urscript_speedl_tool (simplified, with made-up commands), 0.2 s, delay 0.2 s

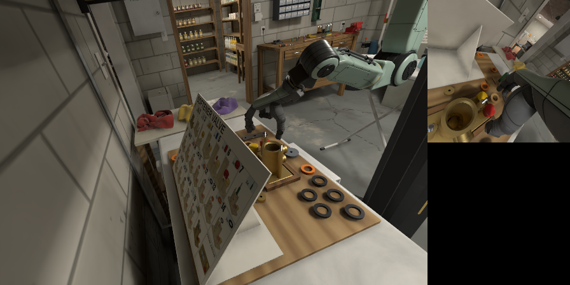R 131 350 571, -2 100 2, -78 -3 62, 82, tips 20 8 149, 31 110 150, 8 109 150, -13 48 80. Base. Camera 476, -7 55 83, 99 13 0

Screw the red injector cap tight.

speedl(in_tool([-0.002, 0.000, 0.006, 0.01, 0.07, 0.00]), a=5)
rq_move(141)
set_thumb([0.000, 0.024, 0.000])
set_index([-0.001, -0.035, 0.000])
set_middle([0.000, -0.035, 0.000])
set_ring([0.000, 0.000, 0.000])
set_base([0.000, 0.000, 0.00])
